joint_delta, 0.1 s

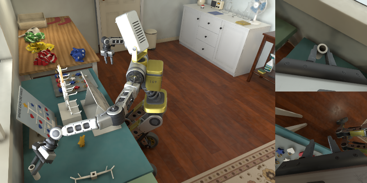R joints 79 75 -68 117 94 -107 -34, 351 -345 170, -9 -5 -99, -97 25 7, 45. L joints 99 84 -109 65 -123 44 -127, 452 759 153, 45 61 -65, 80 -60 -1, 25. Torso joints 298. Base. Camera -92 1265 1026, 9 -81 -58, -99 -13 2

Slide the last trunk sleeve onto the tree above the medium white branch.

L556539556606511599419476 B500500500
